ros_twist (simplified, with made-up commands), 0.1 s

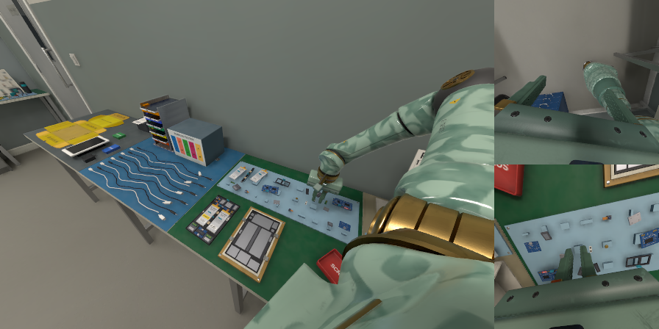R 263 -547 1005, 1 0 -100, 91 41 1, 15. L 298 398 1161, 0 0 -100, 0 -100 0, 110. Base. Camera 95 -53 1529, 62 -48 -62, -62 -79 0

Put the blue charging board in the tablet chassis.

right_twist: {linear: {x: -0.175, y: -0.062, z: -0.099}, angular: {x: 0.00, y: 0.00, z: 0.00}}
right_gripper: {position: 0.015}
left_twist: {linear: {x: 0.000, y: 0.000, z: 0.000}, angular: {x: 0.00, y: 0.00, z: 0.00}}
left_gripper: {position: 0.110}
cmd_vel: {linear: {x: 0.000, y: 0.000}, angular: {z: 0.00}}
